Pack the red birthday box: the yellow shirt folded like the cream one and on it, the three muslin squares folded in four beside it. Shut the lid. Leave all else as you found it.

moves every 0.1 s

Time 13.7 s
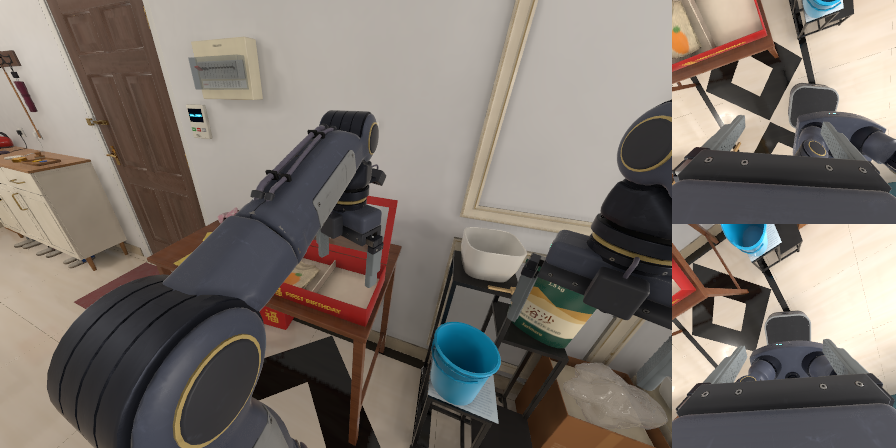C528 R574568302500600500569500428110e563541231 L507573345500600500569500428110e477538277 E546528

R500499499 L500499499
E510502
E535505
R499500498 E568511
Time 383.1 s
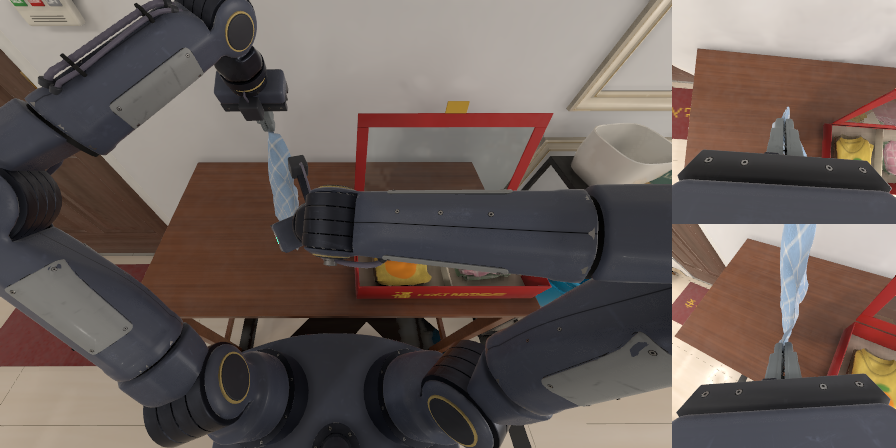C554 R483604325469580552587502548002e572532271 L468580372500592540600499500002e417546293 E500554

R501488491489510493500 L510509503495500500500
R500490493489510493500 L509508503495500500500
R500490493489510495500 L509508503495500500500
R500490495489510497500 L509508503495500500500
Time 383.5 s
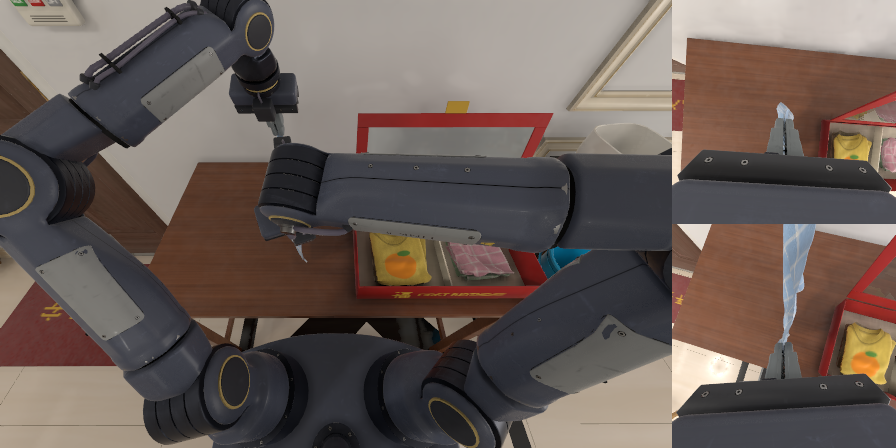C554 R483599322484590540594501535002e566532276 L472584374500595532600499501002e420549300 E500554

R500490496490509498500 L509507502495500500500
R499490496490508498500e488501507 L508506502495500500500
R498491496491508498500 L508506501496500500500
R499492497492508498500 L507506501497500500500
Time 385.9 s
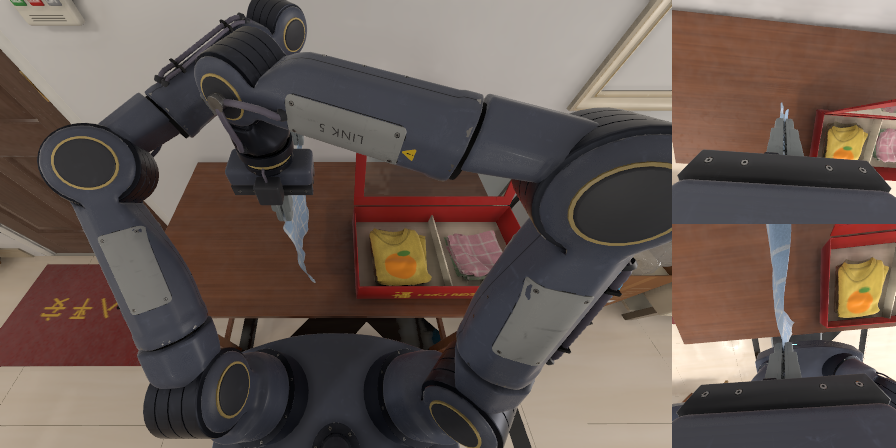C554 R481588319500600504600500500002e553535287 L481592377501599514600499500002e430555313 E500554

hold
hold
hold
hold
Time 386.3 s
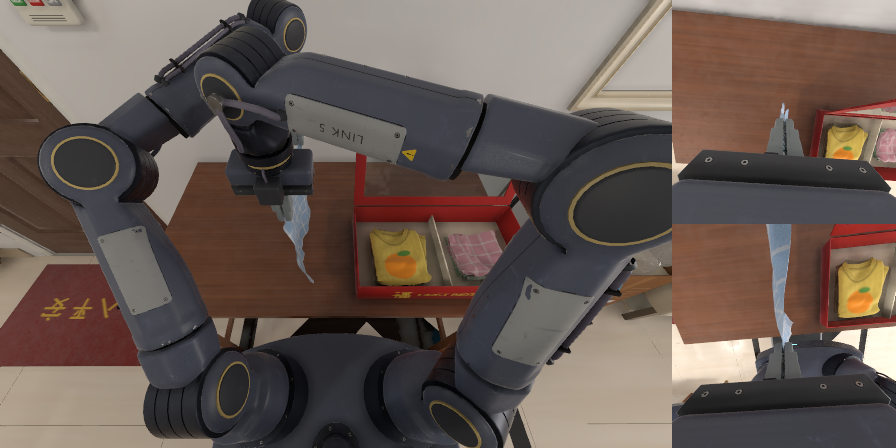C554 R481588319500600504600500500002e553535287 L481592377501599514600499500002e430555313 E500554

hold
hold
hold
hold
R503503498 L503503499
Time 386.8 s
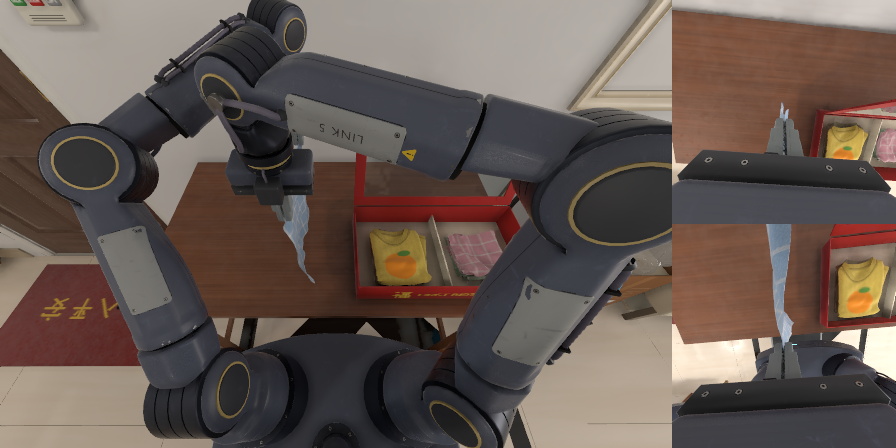C554 R481588319500600504600500500002e553535287 L481592377501599515600499500002e430555313 E500554

R505507498 L505506499
R505508498 L505508499499500501500
R504508497 L504508498e500505505
R504509497 L503509498e498505504
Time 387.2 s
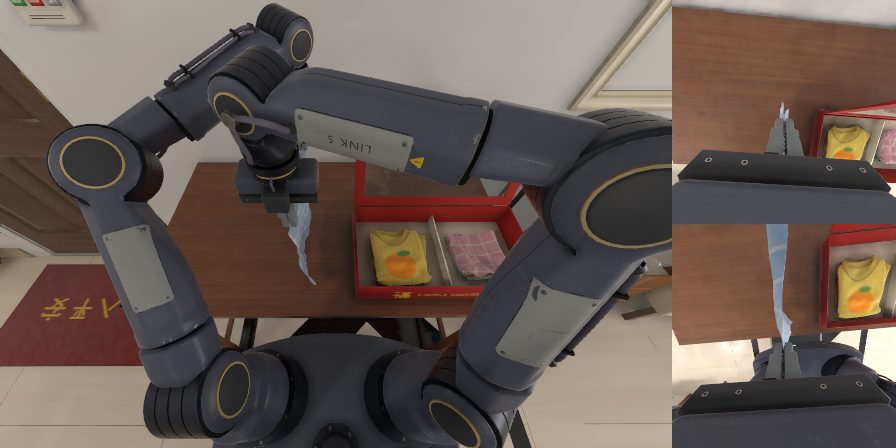C554 R483592318500600504600500500002e555534286 L483596377500599513600500500002e430556314 E500554

R503510498 L502509499e498504503
R502511498 L502510499
R500511499 L501511499
R496512499500500498500 L497512499500499498500
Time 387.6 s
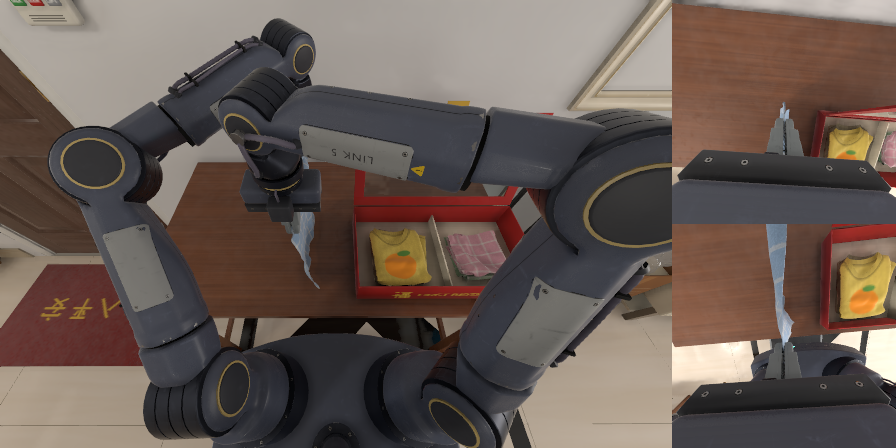C554 R483597318501600504600499500002e555535286 L483601377500599514600500500002e429558315 E500554

R492512499500500497500 L493513499500499497500
R487513499500500496500 L488513499500500496500
R485514499500501497500 L486513499500500496500
R483514499500500497500 L485513499500500497500
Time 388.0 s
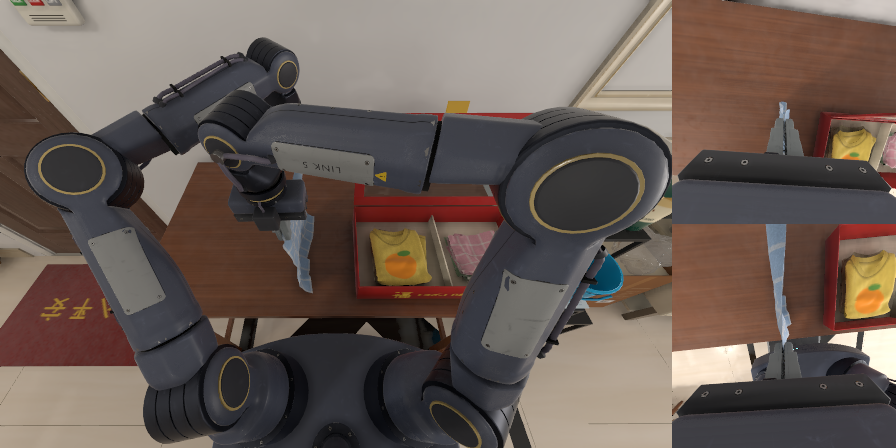C554 R477603318506600503600494500002e549536290 L478607377506599513600494501002e422559313 E500554

R483514499500500497500 L485513498500500497500
R483513499500500497500 L484512498500500497500
R481513499 L481513499500500497500e481506494
R480513499501500498500 L481512499500500497500e482507494
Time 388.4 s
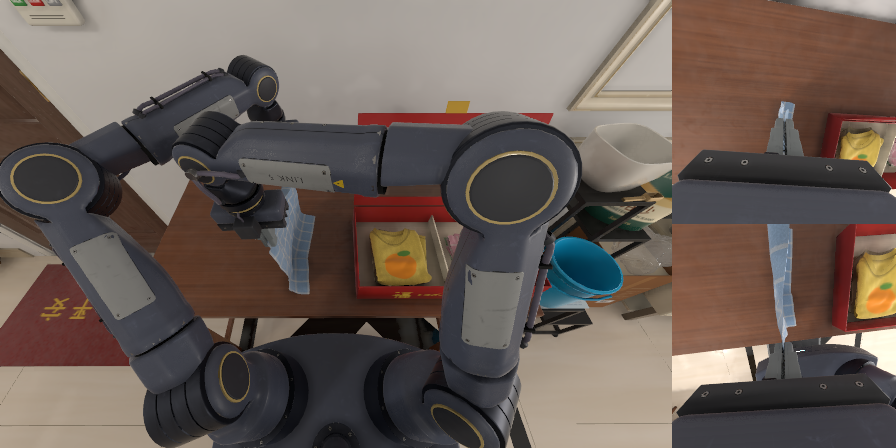C554 R469609318510599503600490500002e539540294 L470613376510599513599490501002e415560309 E500554

R480514499501500498500e476512512 L480513499e483506493
R480514499500500497500 L480512499500500498500
R481514499 L481513499500500498500
R481514498500500499500 L482513499
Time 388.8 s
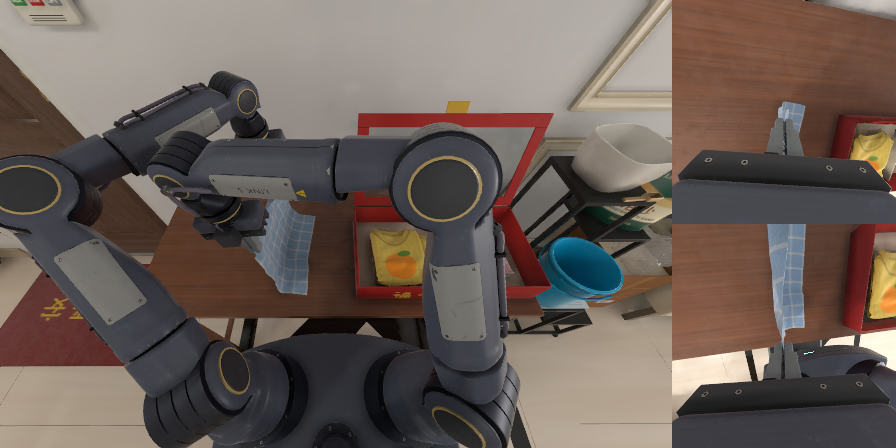C554 R460616318514599503599486500002e529545299 L462619376513598513599487501002e408562306 E500554

R482514499 L483513499
R483514499 L484513499
R483514499e483513507 L484513498
R484513499e485515510 L485512499
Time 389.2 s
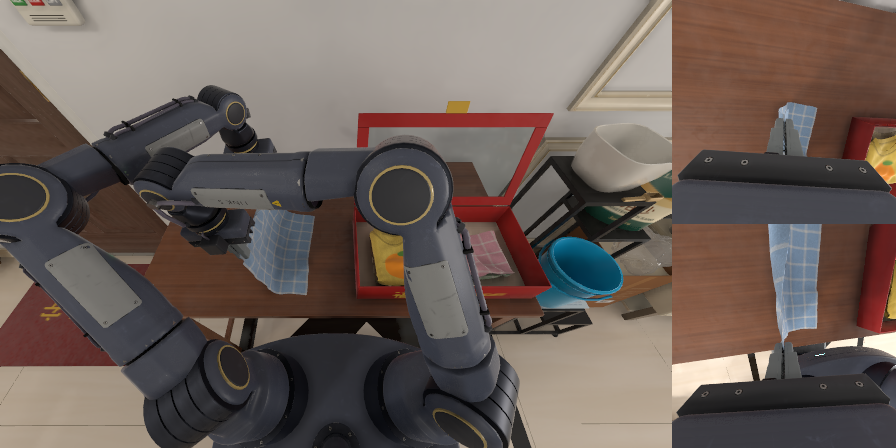C554 R453622318514599503599486500002e521550301 L455625376513598513599487501002e404564304 E500554

R486512500e486514509 L486512499
R488511500 L487511499
R488510499 L488510499
R489510498 L489509499
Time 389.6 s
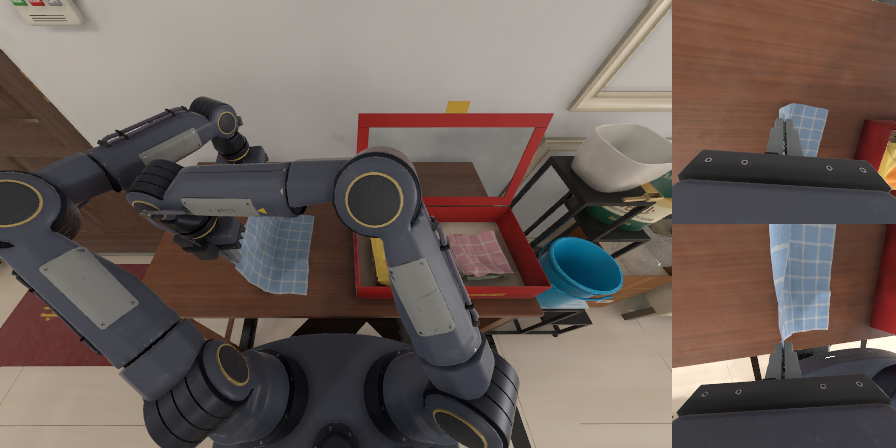C554 R447627318514599503599486500002e516555303 L449630376513598513599487501002e401565302 E500554

R490509499 L491508499
R492508499 L492507499
R492507499 L493507499
R493506499 L494506499e493507499
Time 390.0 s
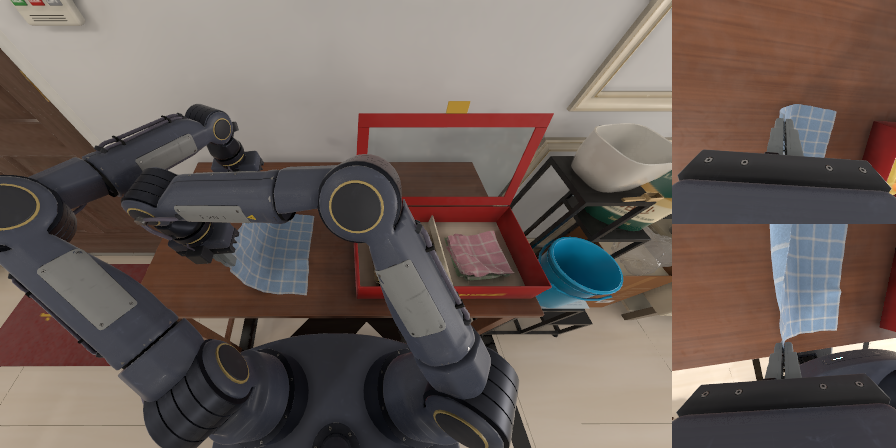C554 R443631318514599503599486500002e511558303 L445634376513598513599487500002e399566301 E500554

R494506499 L494505499e494507499
R494506499 L494505499
R495505499 L495504499
L498502499
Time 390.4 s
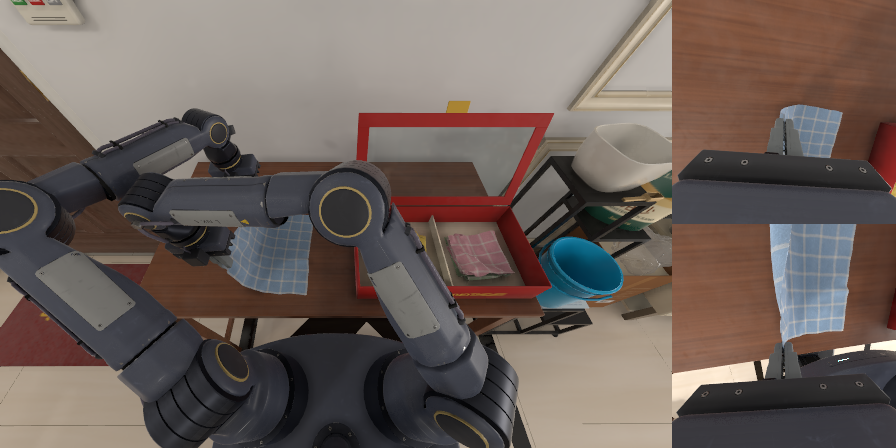C554 R440633318514599503599486500002e508560304 L442636376513598513599487501002e397568300 E500554

R500500499 L500501499
hold
hold
R504499499500500501500 L503498499
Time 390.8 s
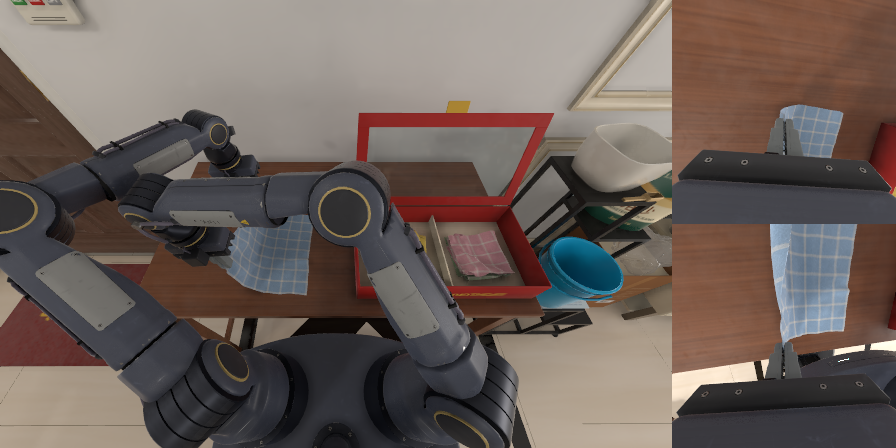C554 R440633318514599503599486500002e508560304 L442636376513598513599487501002e397568300 E500554

R508499498500500503500 L506498499500500501500
R510499498500500505500 L509499499500500503500
R511499499500500505500 L509499499500500503500
R512499499500500504500 L509499499500500503500
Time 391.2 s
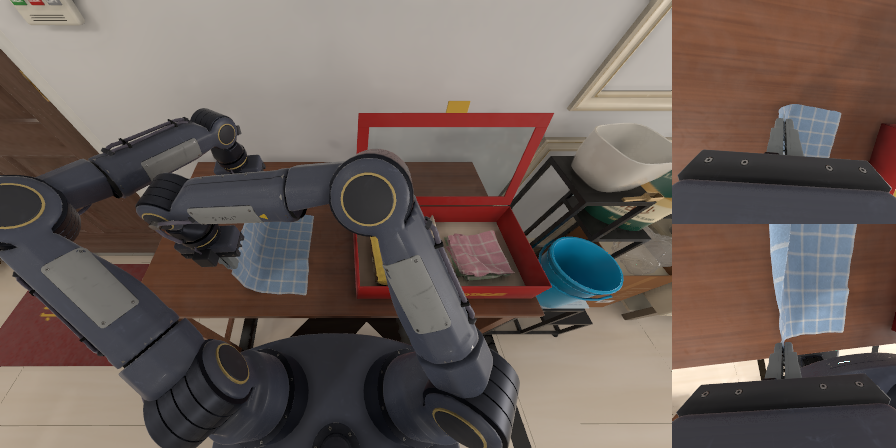C554 R444633318507600503600493501002e514557305 L445636376510599513600490501002e399567302 E500554

R513499498500501505500 L509499498500500503500
R514499497500501506500 L512499498500500504500
R515499498499500507500 L512500498500500504500
R515499498499500508500 L513500498500500505500
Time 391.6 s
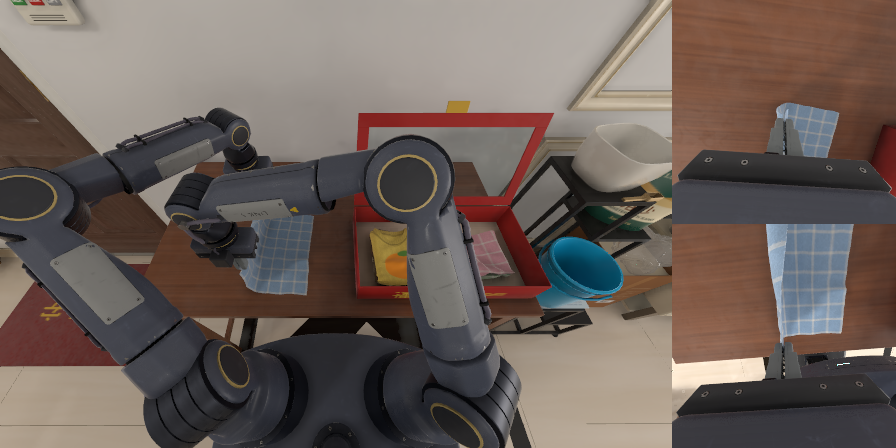C554 R450633317498600503600502500002e524552306 L450636376504599513600496500002e403566304 E500554

R516499498500500508500 L514500498499500505500
R517499497500500509500e528488498 L515500498499500505500
R517501498500500509500 L516501499500500505500
R518503498499500510500 L517502498499500506500
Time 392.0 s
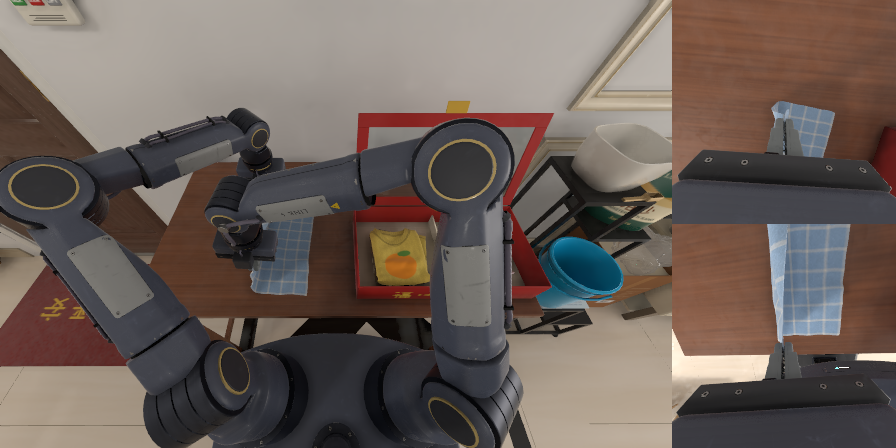C554 R456634317485599503599515500002e536547306 L456637375496599512600504500002e408565309 E500554

R518505498499500511500 L517504498499500506500
R518508498500500511500 L517507498499500505500e514505515
R517510497500499511500 L517508497499500505500e514507515
R517511497499499511500 L517509498499500506500
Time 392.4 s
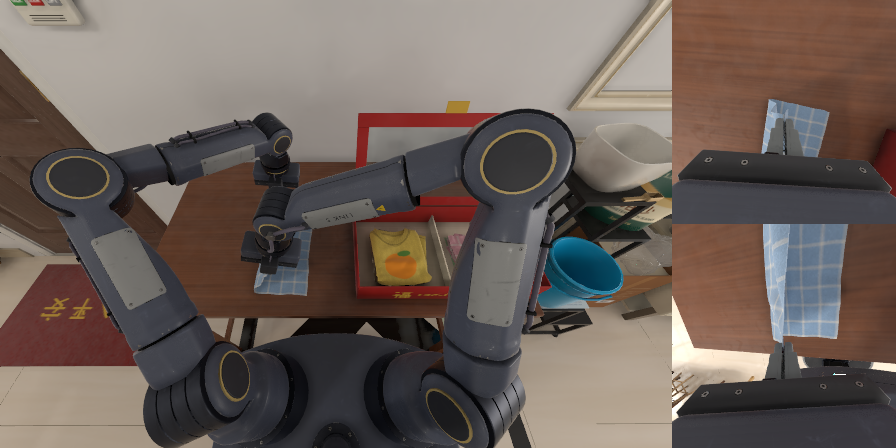C554 R464637316469595502595531501002e549545306 L463640375488599510599512500002e414566314 E500554

R516512498499500512500 L516510498499500506500
R514512498500500511500 L515511498499499505500
R513513497500500511500 L512512498499499504500
R512514498500500511500 L511512498500500504500
